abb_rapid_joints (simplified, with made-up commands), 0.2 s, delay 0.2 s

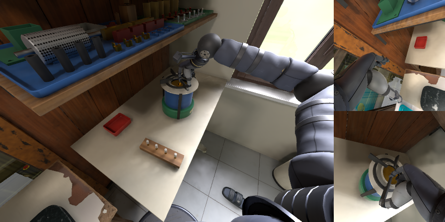R joints 97 51 -85 100 71 -72 45, 605 -217 263, 0 0 -100, 99 13 0, 45, tips 15 5 124, 15 86 126, 6 44 64, -10 40 57, -22 41 52. L joints 125 93 -63 124 105 -111 33, 301 399 432, 0 0 -100, -100 0 0, 96, tips 15 12 123, 21 -106 124, 4 -106 125, -13 -107 122, -28 -104 102. Torso joints 677. Base. Head -13 46. Camera 130 -19 590, 68 -16 -72, -23 -97 0
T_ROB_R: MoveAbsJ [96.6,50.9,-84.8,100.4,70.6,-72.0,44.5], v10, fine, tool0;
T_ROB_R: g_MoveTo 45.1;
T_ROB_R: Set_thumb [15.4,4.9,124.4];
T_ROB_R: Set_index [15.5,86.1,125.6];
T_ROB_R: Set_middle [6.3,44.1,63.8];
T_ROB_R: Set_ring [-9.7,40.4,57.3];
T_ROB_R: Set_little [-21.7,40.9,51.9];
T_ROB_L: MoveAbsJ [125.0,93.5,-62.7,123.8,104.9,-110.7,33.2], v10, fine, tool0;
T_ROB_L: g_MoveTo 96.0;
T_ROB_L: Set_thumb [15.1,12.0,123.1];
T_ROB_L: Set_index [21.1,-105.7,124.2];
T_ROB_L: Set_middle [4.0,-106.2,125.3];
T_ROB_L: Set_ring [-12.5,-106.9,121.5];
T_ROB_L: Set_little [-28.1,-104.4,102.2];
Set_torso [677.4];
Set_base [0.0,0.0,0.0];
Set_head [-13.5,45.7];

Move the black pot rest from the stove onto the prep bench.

T_ROB_R: MoveAbsJ [98.5,51.9,-83.9,117.3,71.4,-75.8,53.2], v400, fine, tool0;
T_ROB_R: g_MoveTo 30.5;
T_ROB_R: Set_thumb [16.4,25.9,122.9];
T_ROB_R: Set_index [17.1,65.8,123.6];
T_ROB_R: Set_middle [6.3,45.1,62.4];
T_ROB_R: Set_ring [-9.7,42.5,56.1];
T_ROB_R: Set_little [-21.7,41.9,50.7];
T_ROB_L: MoveAbsJ [124.9,93.7,-62.9,124.0,104.8,-110.5,33.0], v10, fine, tool0;
Set_torso [678.6];
Set_head [-13.3,45.7];
